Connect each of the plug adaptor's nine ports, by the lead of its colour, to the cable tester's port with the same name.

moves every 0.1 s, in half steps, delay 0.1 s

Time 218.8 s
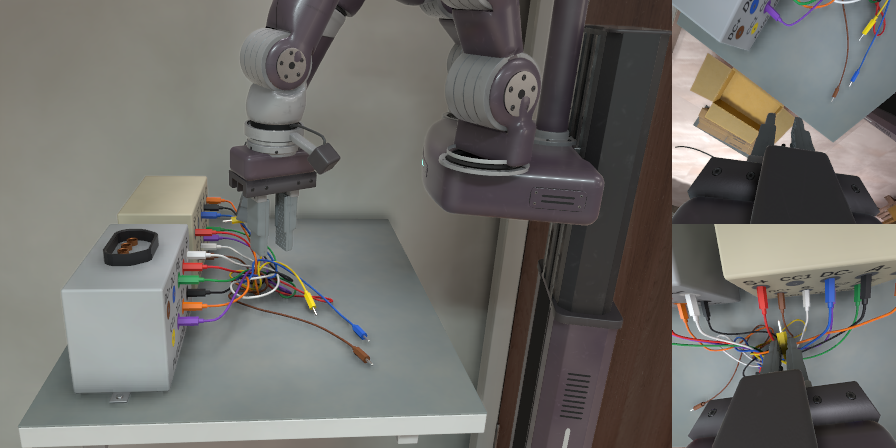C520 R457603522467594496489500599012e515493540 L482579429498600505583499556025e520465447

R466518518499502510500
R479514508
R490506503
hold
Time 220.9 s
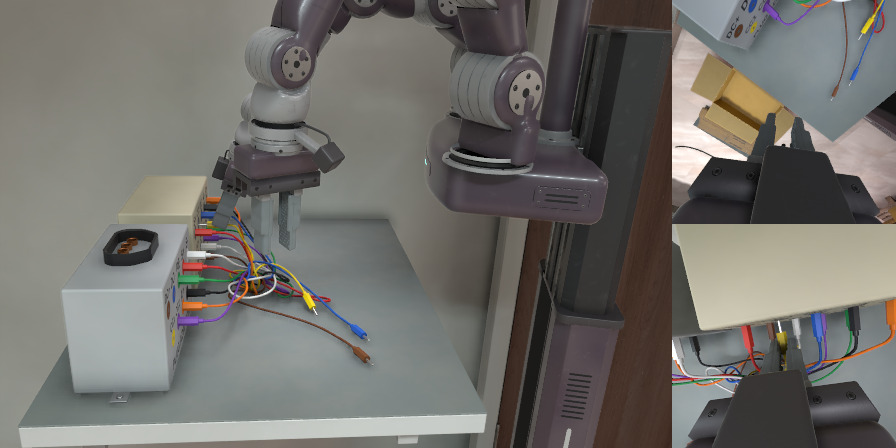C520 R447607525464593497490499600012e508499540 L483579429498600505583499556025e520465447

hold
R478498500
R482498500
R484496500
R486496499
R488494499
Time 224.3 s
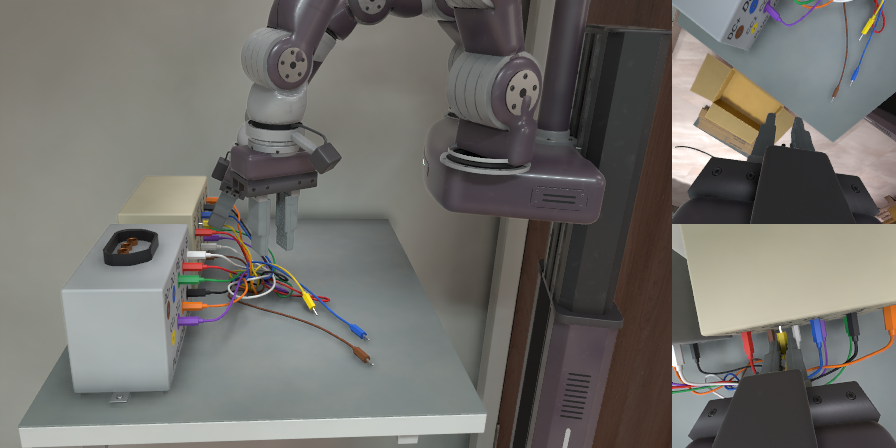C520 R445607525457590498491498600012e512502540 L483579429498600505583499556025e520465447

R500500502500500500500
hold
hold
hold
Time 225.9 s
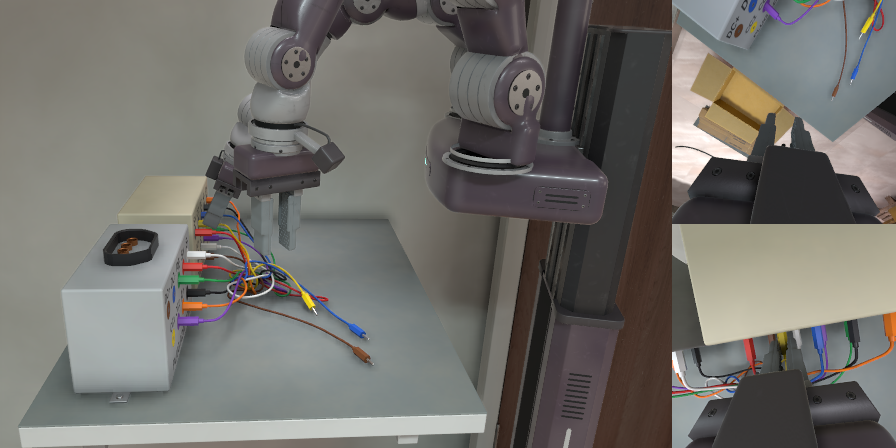C520 R443606525458591498491498600012e509502540 L484579428498600505583499556025e520465447

hold
R462492498
R457490496499500506500
hold
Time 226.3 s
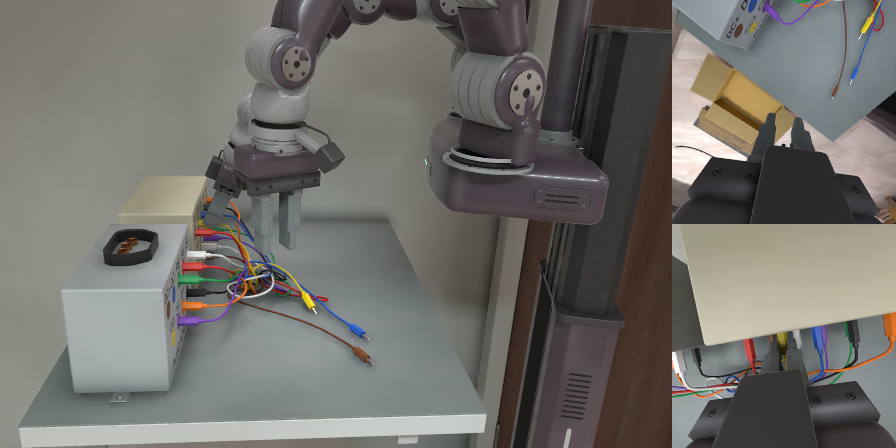C520 R443606525460592499492498600012e508502540 L484579429498600505583499556025e520465447

hold
hold
R480496500499498506500 L489502509
R500500502500500500510 L486502520
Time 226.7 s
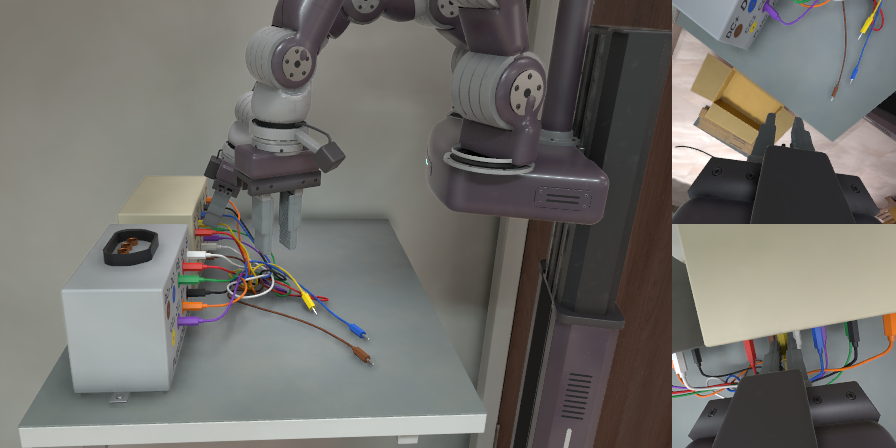C520 R443606524460592499492498600012e508501540 L483579429498600505583499556025e519465447

R504502502500500500508 L485502534
L489500547
L488496562
R508492503 L485496570
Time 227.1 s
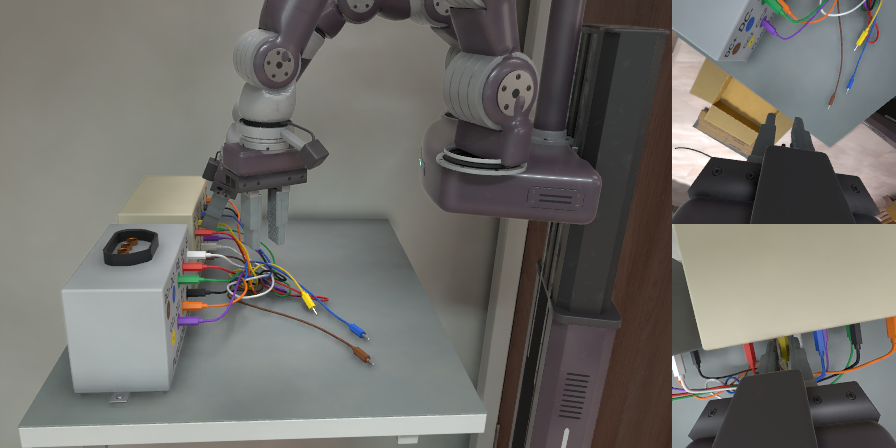C520 R443607524461592499492498600020e509501540 L479580438498600504583499556025e518465452

R510488503 L483498568
R517482504500500498500 L484500556
R529470507500500496500 L488500539
R545460511501498492500 L493498525
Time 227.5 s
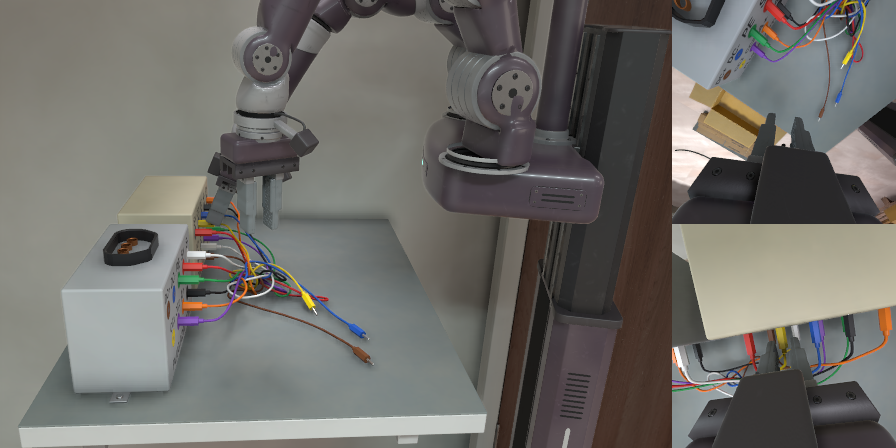C520 R446603525462592499492498600020e511496540 L475580450498600504583499556025e516465458

R568456517503484486500 L499496512
R585458523504468477500
R585466527505454475500
R579474526505442475505
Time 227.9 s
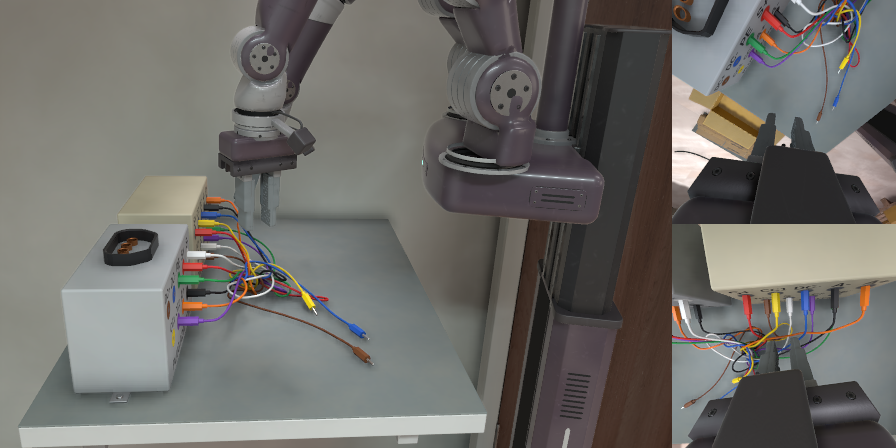C520 R462595530474597495471497596020e516483544 L475580451498600505583499556025e516465458

R571480525508436477500
R567484523508434481500
R563488524508432485500
R561488524509432487500
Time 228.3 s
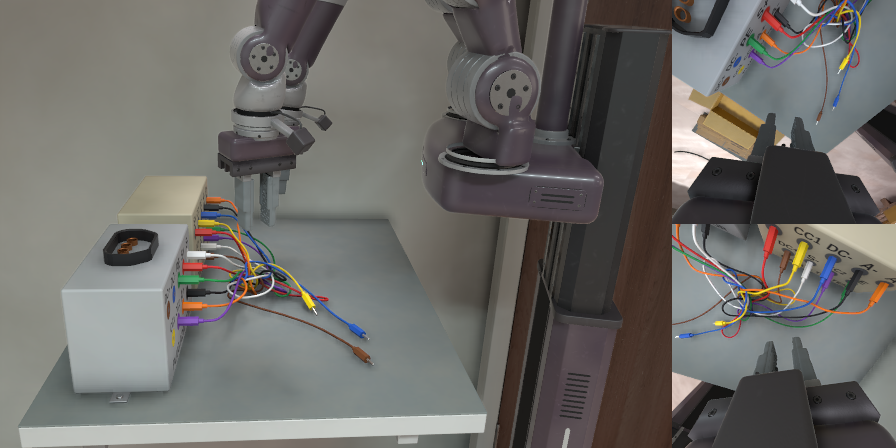C520 R476591535490599493430498571025e520477548 L475580451498600505583499556025e516465458

R559490524509432491500
R553490525507432493500
R551492523506432495500
R548494521504434498500
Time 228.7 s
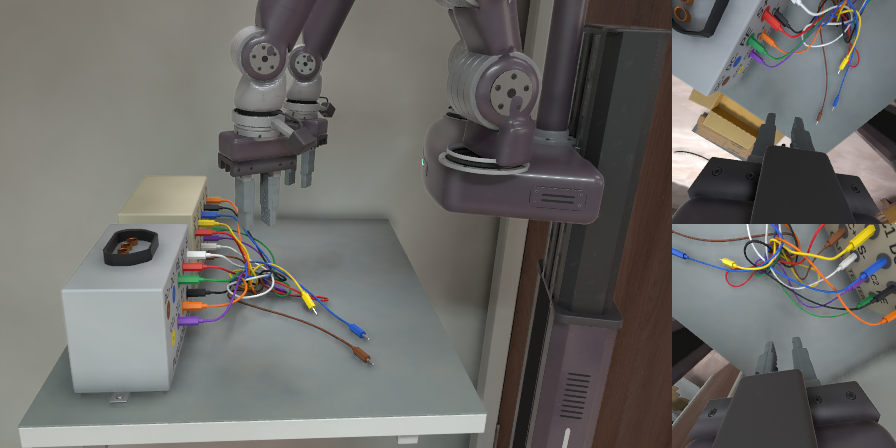C520 R486589539498600495406499534025e524474550 L475580451498600505583499556025e516465458

R544494519504438498500
R542494520502442498500
R536496516500450498500
R525498511500462498500
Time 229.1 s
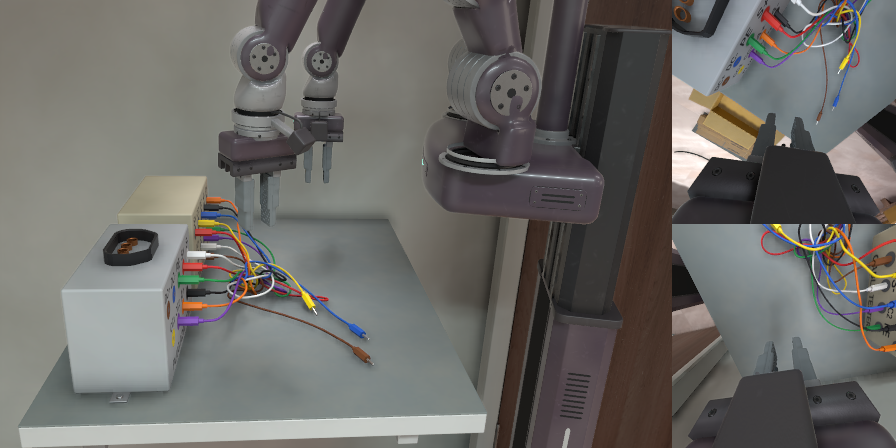C520 R495588543500600496401500489025e528471552 L475580451498600505583499556025e516465458

R517498508500474500500
R513498505500484500500
hold
R504498502500498500500
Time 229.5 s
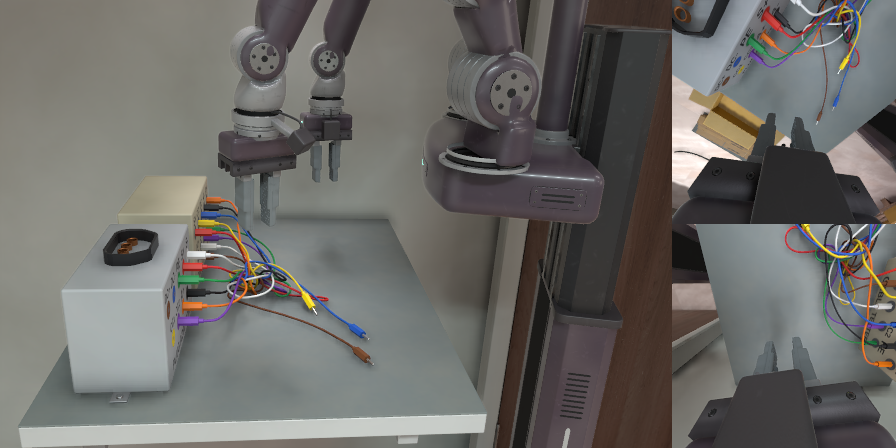C520 R498588544501600496404500471025e530470553 L475580451498600505583499556025e516465458

hold
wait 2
B500501504
B500502515
B500504530
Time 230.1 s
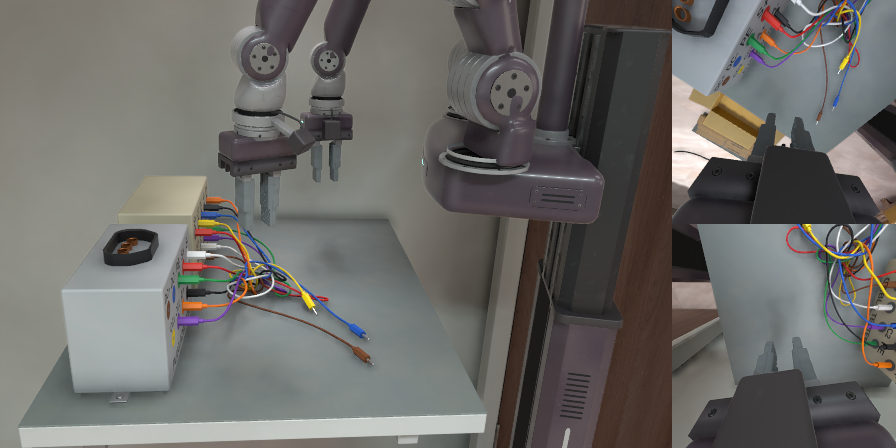C520 R497588543501600496404500470025e529470551 L475580450498600504583499556025e517465457

B500507545
B501509558
B501510566
B500510569
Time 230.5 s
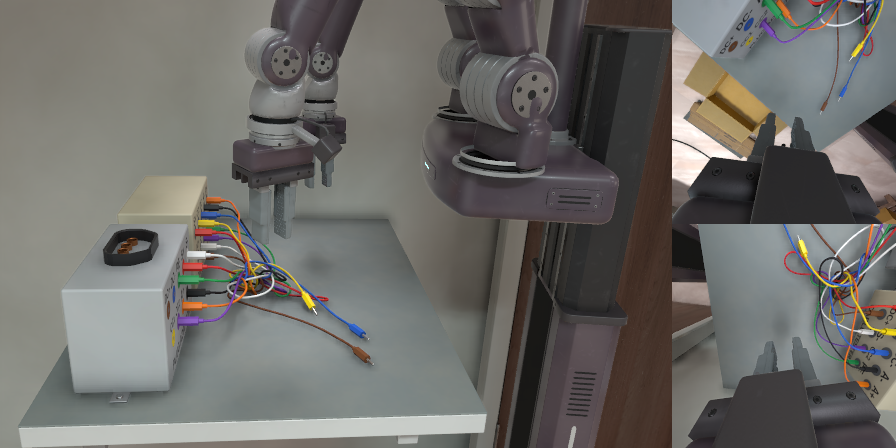C520 R493588528502600497410500457025e523470539 L485580433497600504573499568025e526465444

B500510569
B500509566
B500508557
B500507545
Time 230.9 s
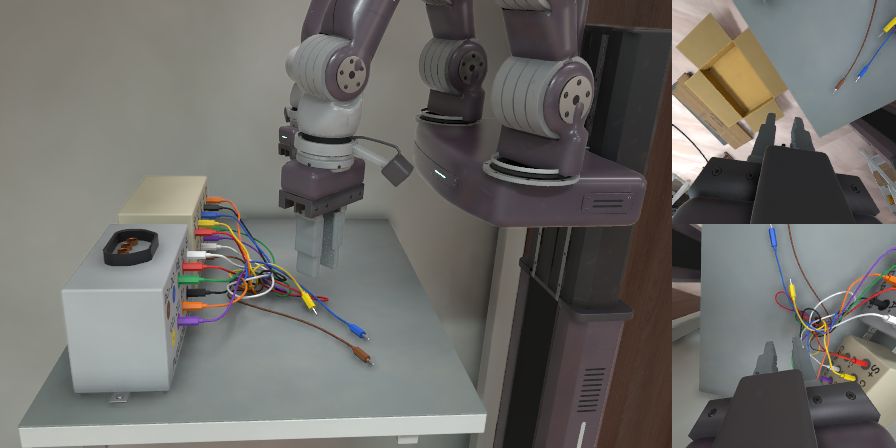C520 R491588506502600497420500440025e518470524 L502580411496600504558499581025e539465431

R499500504500500500500 B500505530
B500502514
hold
hold
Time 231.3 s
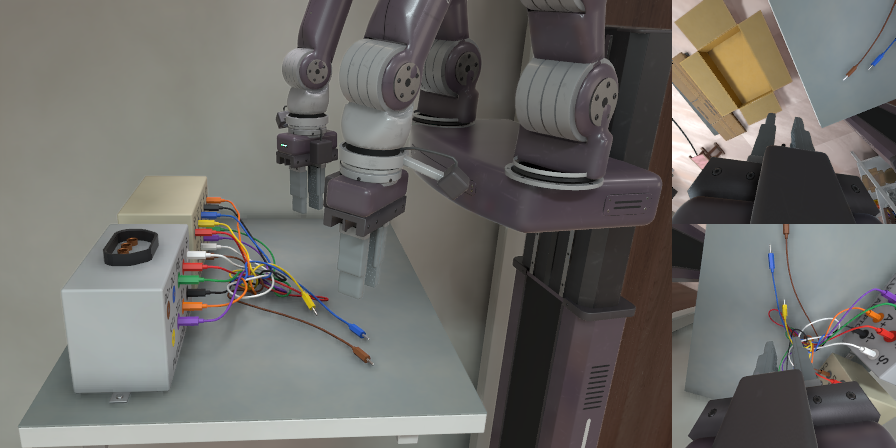C520 R491588497503600498425501434025e517470519 L509580404496600504552499585025e543465427

R503498503
hold
hold
hold
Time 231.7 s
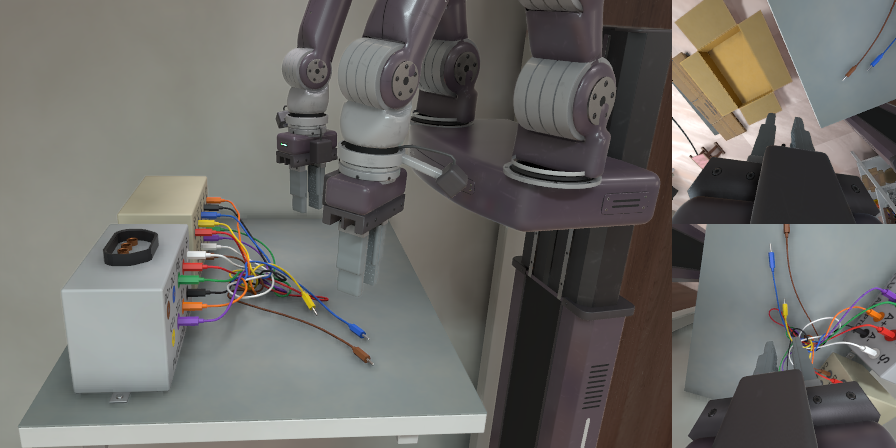C520 R491588498503600497425500434025e517470519 L509580404496600503552499585025e543465427

hold
hold
R501506503
R500516500
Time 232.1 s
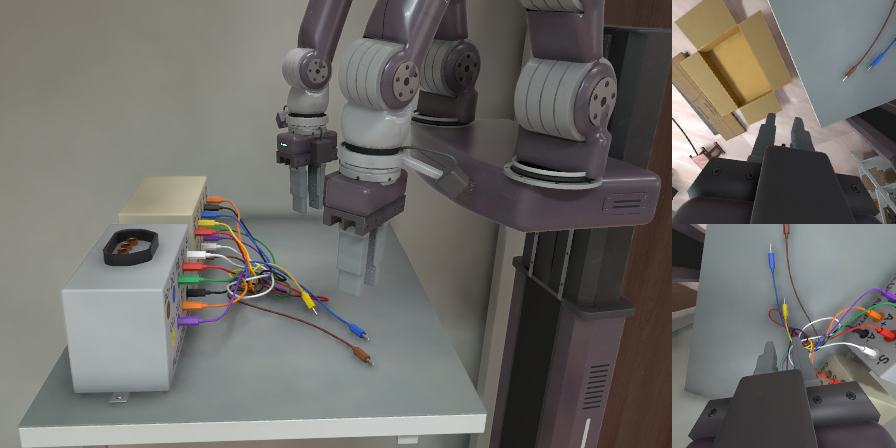C520 R491588498503600497425500434025e517470519 L509580404496600503552499585025e543465427

R497532497
R495548496500500500517
R495568496
R499582497
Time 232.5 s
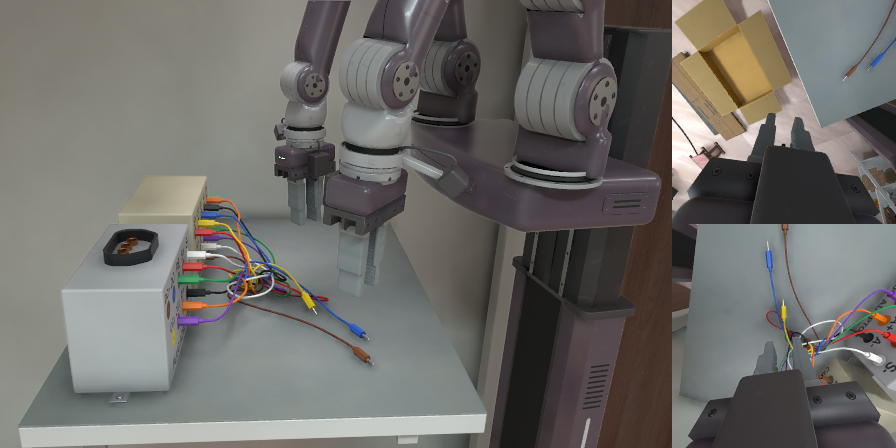C520 R490597497503600498425501434042e510478514 L509580404496600503552499585025e543465427

R501588498
R501586498
R502574501
R502560501
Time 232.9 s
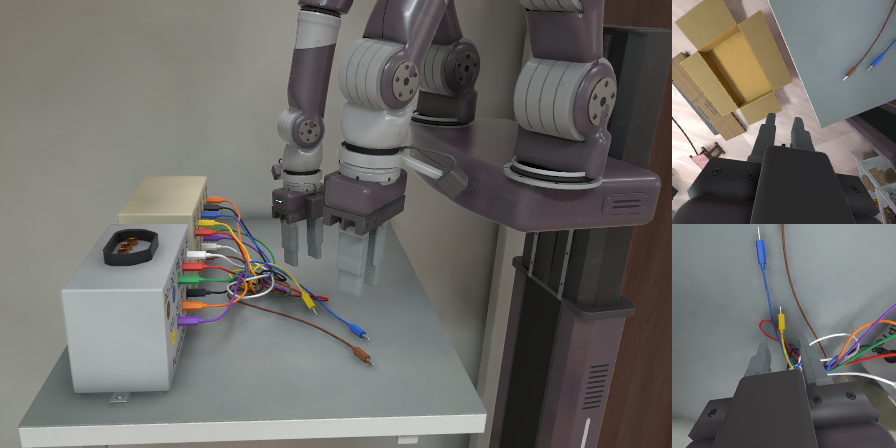C520 R490616496503600498425501434042e503493508 L509580404496600503552499585025e543465427

R500540500
R500524500497500501500
R502512501
hold
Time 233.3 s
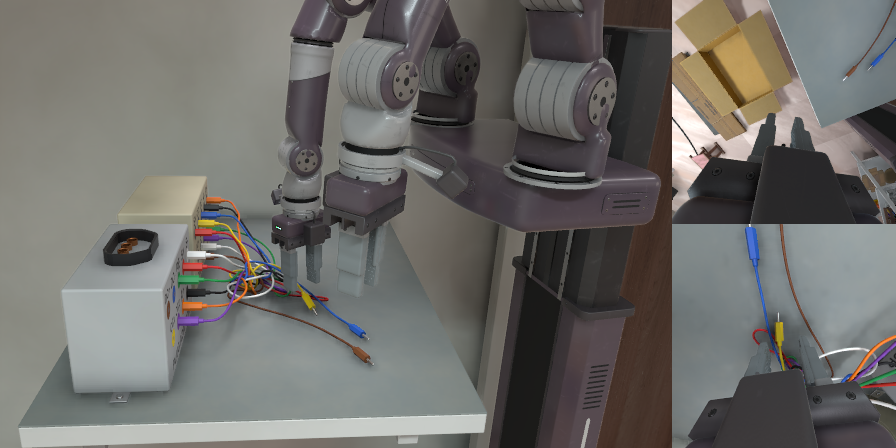C520 R489624496503600497425500434042e501499507 L509580404496600503552499585025e543465427

hold
hold
hold
R501498503500502500477
R503498503502506501500
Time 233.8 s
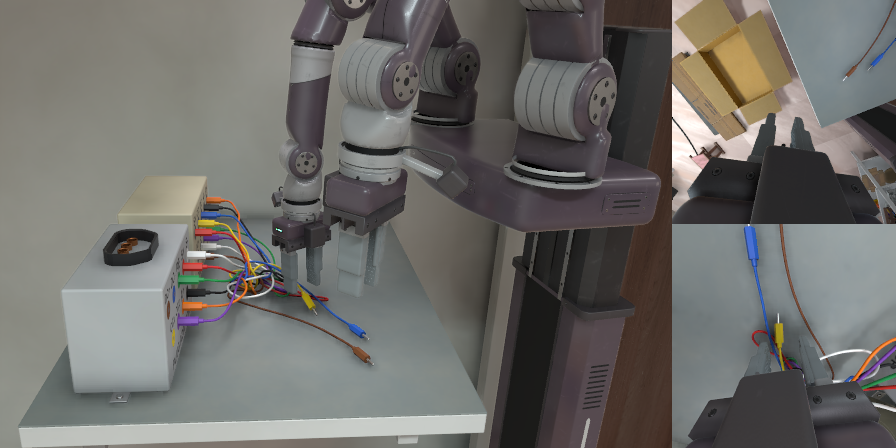C520 R489624496503600497425500434036e501499507 L509580404496600503552499585025e543465427

R506500502501512503500
R508502501503514503500
R510510501503516503500
R510520501503516503500e480516472 Le502500501
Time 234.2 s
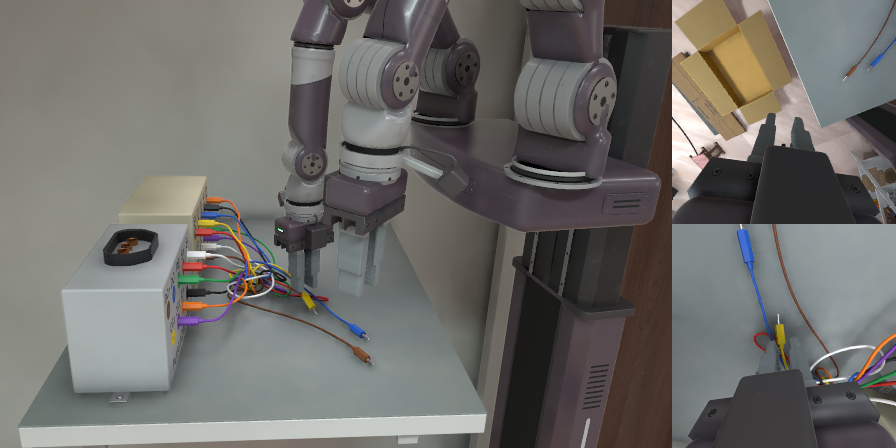C520 R491625496501600499418500442019e500499504 L509580404496600503552499585025e543465427

R508524503
R503524503500504500500
R501518503
R501510503500500500500
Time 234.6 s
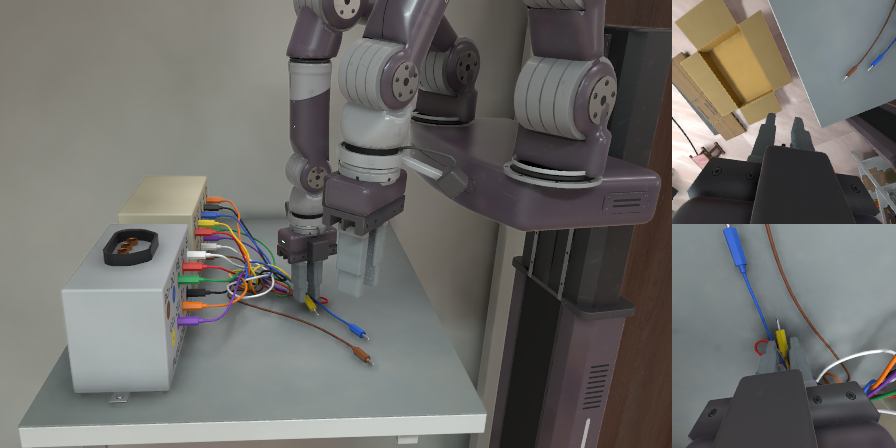C520 R491631496500600500416500446019e498504502 L509580404496600503552499585025e544465428

R501504503
R502502501
hold
hold
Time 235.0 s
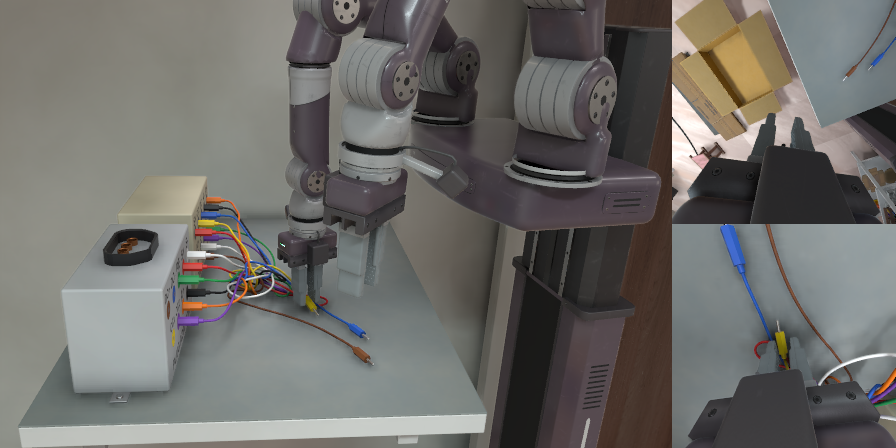C520 R491632496500600500416500446019e498505501 L509580404496600503552499585025e544465428

hold
hold
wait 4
R500500500491500495500e520508534 Le498500499
R503502499484502490500
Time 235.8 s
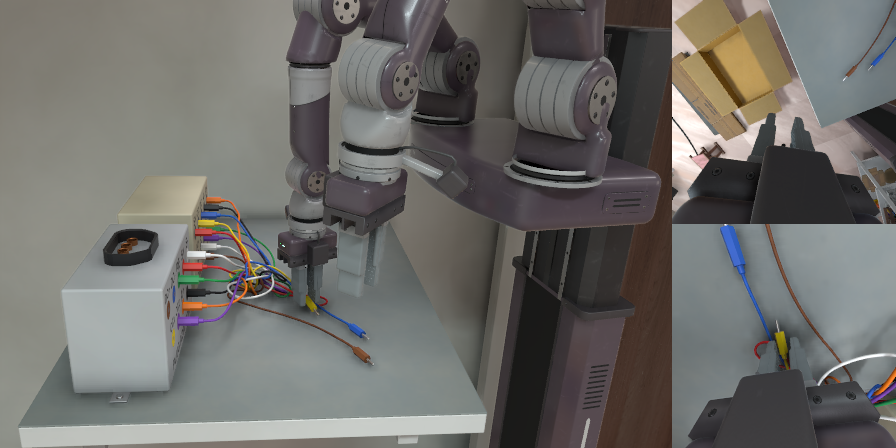C520 R491632496500600500416501446019e499505504 L509580404496600503552499585025e543465427

R505502497480502489500e538520563 Le498500499
hold
hold
hold
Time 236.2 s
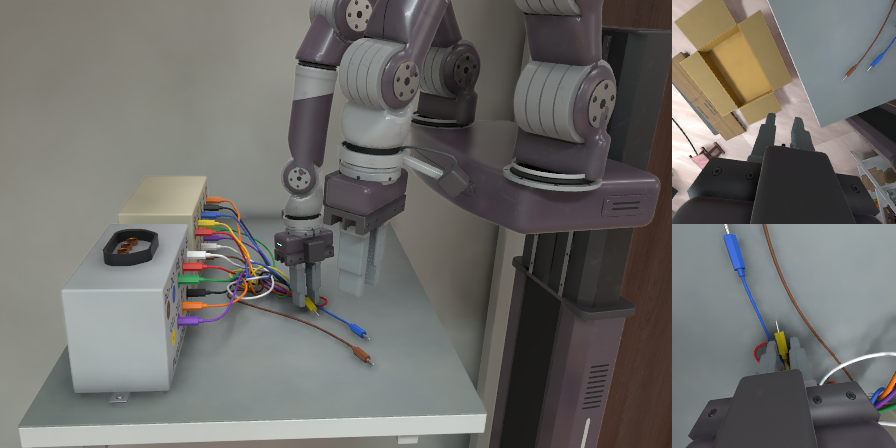C520 R491632496506599490415500447019e504508512 L509580404496600503552499585025e543465427

hold
hold
hold
R505498504
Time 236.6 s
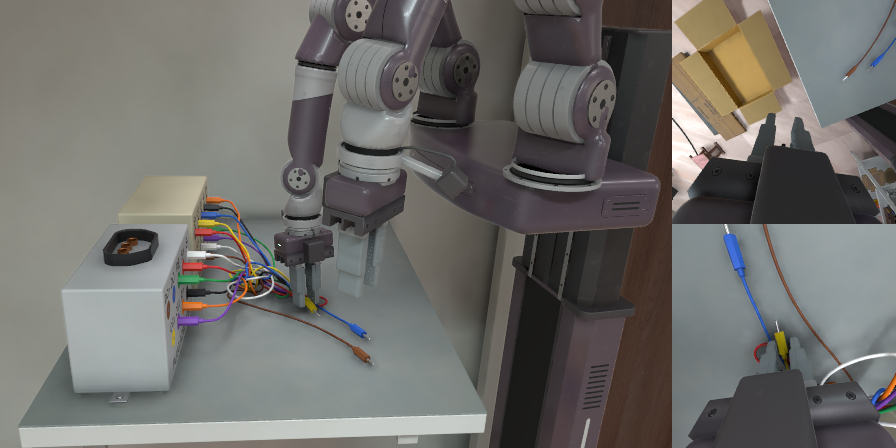C520 R491632495506599491415500447019e504508512 L509580404496600503552499585025e543465427

hold
hold
R503500499498500499481
hold
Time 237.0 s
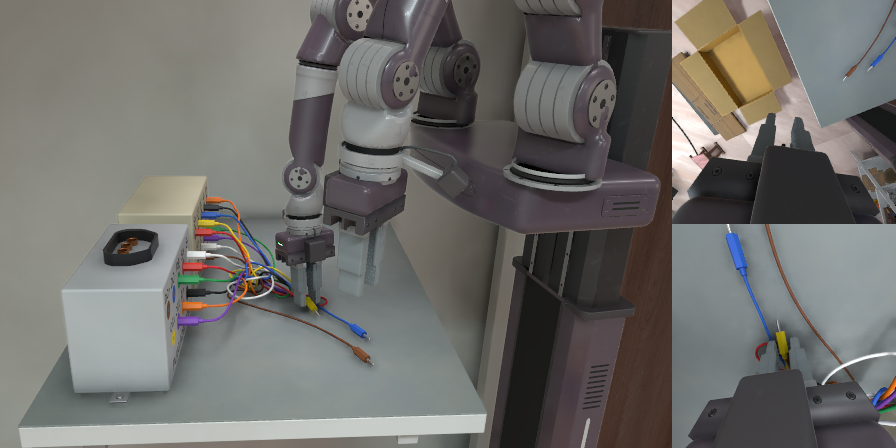C520 R492632496506599491415500447019e504508512 L509580404496600503552499585025e543465427

R500500500
hold
hold
R502500501
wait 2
R502488501
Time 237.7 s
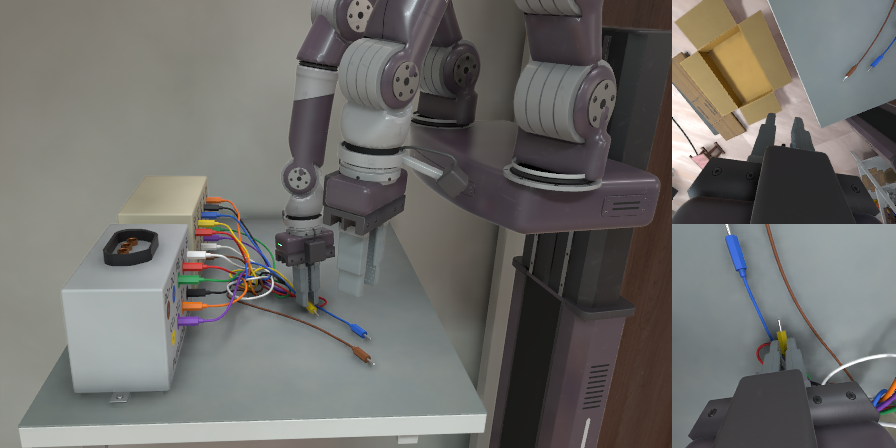C520 R492632495506599490415500447010e504508512 L509580404496600503552499585025e543465427

R500474500
R499458497
R497444490502502501500
R491432478504516501500
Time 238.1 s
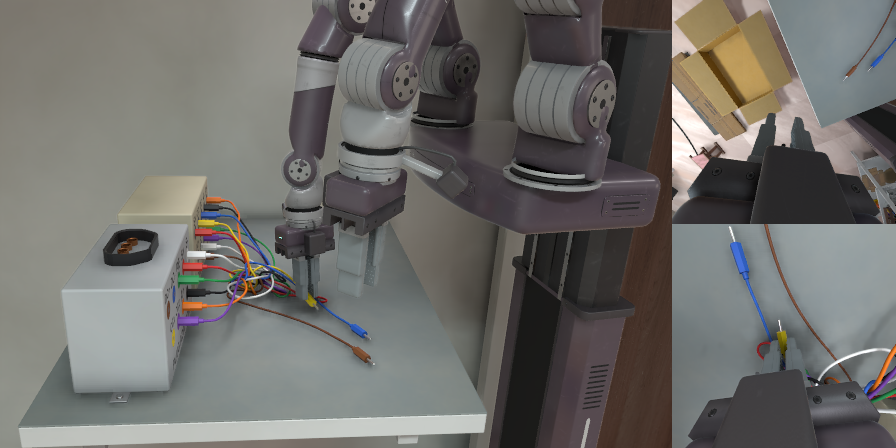C520 R492626495506599490415500447010e505500512 L509580404496600503552499585025e543465427

R486426466506532502500
R482438458506550502500
R481454456504562501500
R481466456500570500500
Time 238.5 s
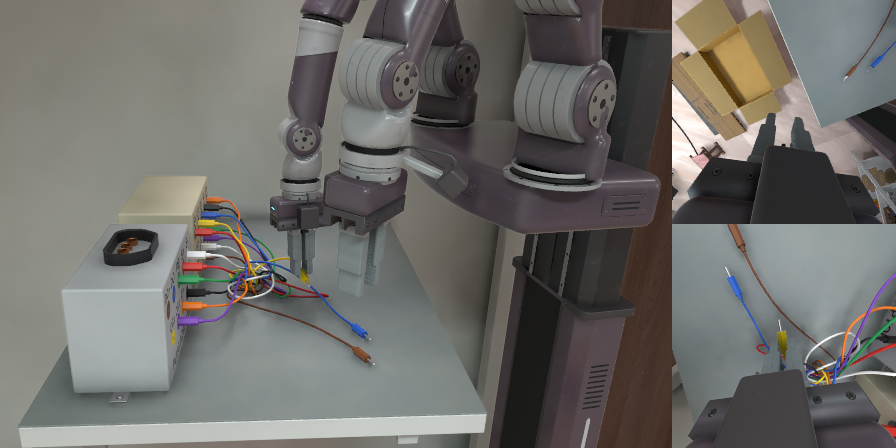C520 R488612487502600492404500473010e507489506 L509580404496600503552499585025e543465427

R482474458497570501500e499484478 Le498500499
R482482460496570501500
R480486459496570501500
R480490459493570502500
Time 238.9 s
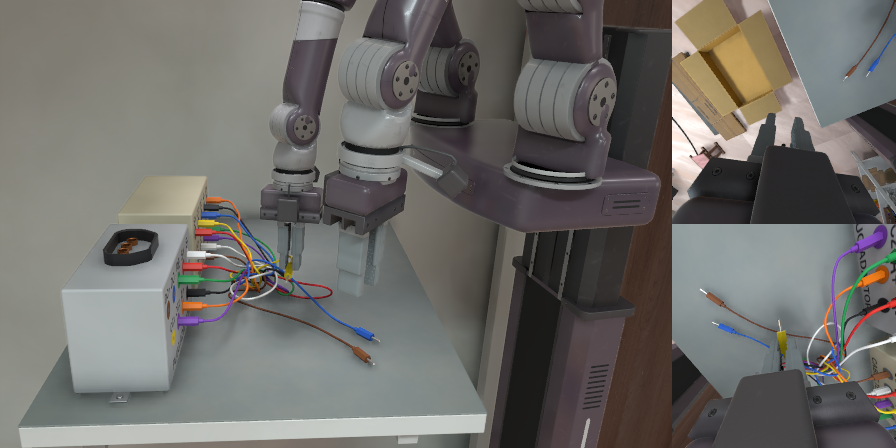C520 R484607477498600491403500524010e507487502 L509580404496600503552499585025e543465427

R480492459492570504500
R478494459492570506500
R476496458493570508500
R475498456492570510500
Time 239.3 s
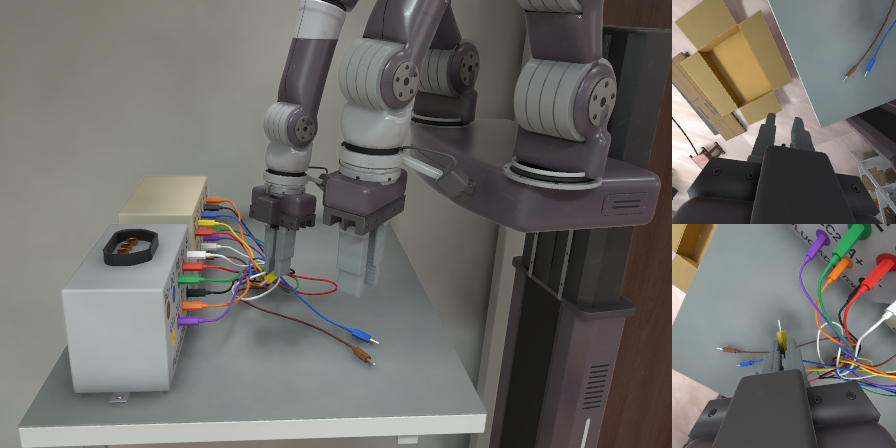C520 R480606469491599490423500564010e508487499 L509580404496600503552499585025e543465427

R473502455492570512500
R466506451490570516500
R459512446492566518500
R452522442493550521500
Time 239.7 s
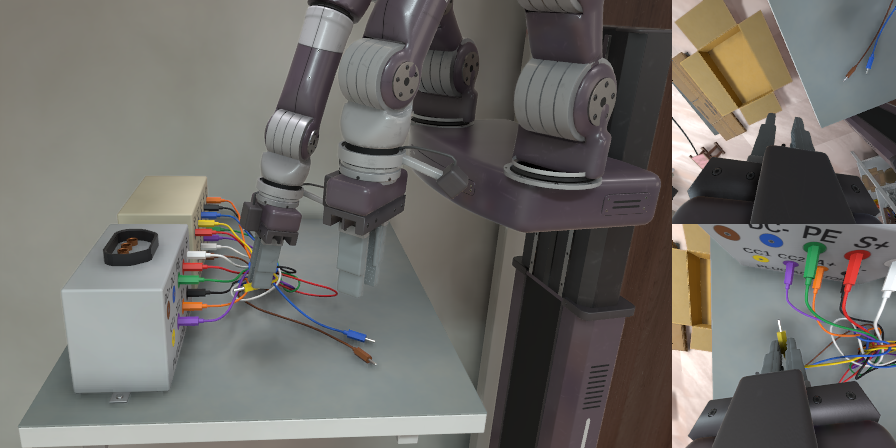C520 R472607457476597493470499595010e511496491 L509580404496600503552499585025e543465427

R447528440495532521500
R451532452497516516500
R460532469497506509500
R472524484
